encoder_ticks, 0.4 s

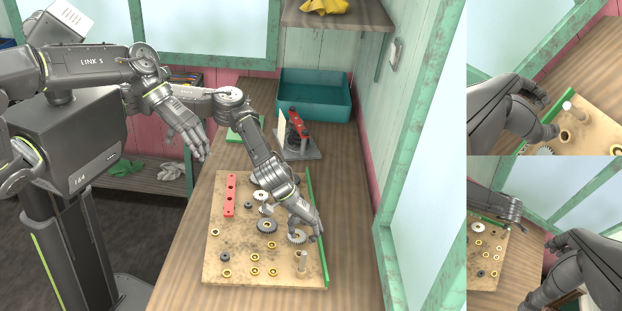R joints 153 17 -113 109 110 -70 83, 425 7 416, 0 0 -100, 100 0 0, 81, tips 13 -10 103, 18 89 104, 3 90 105, -11 90 102, -24 88 86. L joints 88 25 -97 72 57 -65 70, 679 133 138, 0 -1 -100, -98 -22 0, 30, tips 13 -18 104, 20 -61 105, 5 -61 105, -8 -34 56, -18 -33 51. Torso joints 749. Base. Camera 836 -567 883, -38 73 -57, 89 46 0
3786,2245,764,3284,3298,1257,2988,81,13,-10,103,18,89,104,3,90,105,-11,90,102,-24,88,86,3054,2338,940,2869,2692,1311,2841,30,13,-18,104,20,-61,105,5,-61,105,-8,-34,56,-18,-33,51,749,0,0,2048

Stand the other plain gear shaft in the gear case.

3786,2245,764,3284,3298,1257,2989,81,13,-10,103,18,89,104,3,90,105,-11,90,102,-24,88,86,3046,2281,949,2787,2708,1328,2787,31,13,-18,104,20,-61,105,5,-61,105,-8,-34,55,-18,-33,51,749,0,0,2048
